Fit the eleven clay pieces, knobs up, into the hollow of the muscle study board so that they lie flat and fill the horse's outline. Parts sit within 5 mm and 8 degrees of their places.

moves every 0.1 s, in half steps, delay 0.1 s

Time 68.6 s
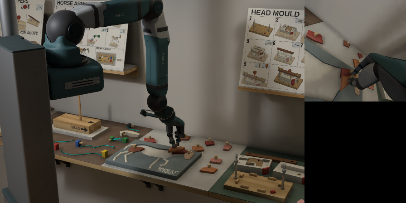C518 R524687691504600496570501571002t515533624i516557626m507543569e499546665

hold
hold
hold
R500506500
R502510501502502501500
R502512501
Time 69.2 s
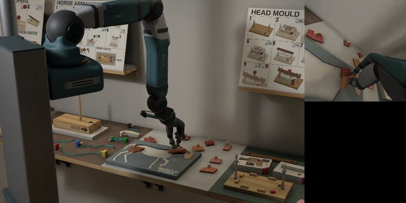C518 R524688691504600496570500571002t515533624i516557626m507543569e499548665

R502512501
R500512500
R501510498
R501508498
R502506499
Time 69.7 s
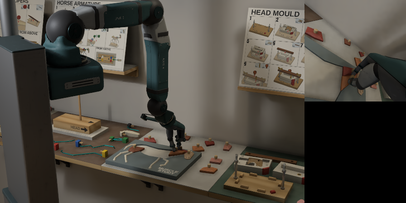C518 R524691691504600496571500570002t515533624i516557626m507543569e499551665

R504502499500502500500
R506500500
R506500500
R504502499
R502502499
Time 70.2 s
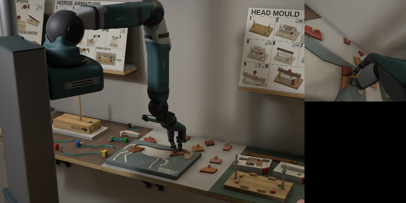C518 R525692691503600496572500570002t515533624i516557626m507543569e500551665

R502502499
R501502498
hold
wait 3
Rt500502500i500498500
Rt500499500i500499500
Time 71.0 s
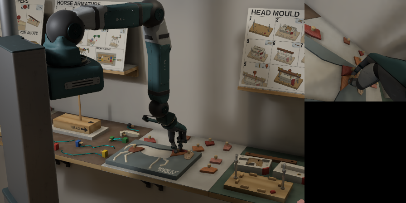C518 R526692691504600496572500570002t515533624i516558626m507543569e500552665

Rt500498500i500502500
Rt500496500i500504500
hold
hold
R500500500t500501500i499503500
hold
